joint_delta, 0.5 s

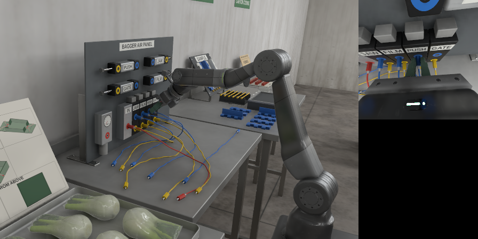R joints 9 34 62 12 39 -16, 755 -148 135, 71 1 -70, 1 -100 -1, 12. Torso joints 295. Base. Camera 52 1123 538, 40 -87 -29, -90 -43 6

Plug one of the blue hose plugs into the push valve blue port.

R500498503501500500515 B499500500
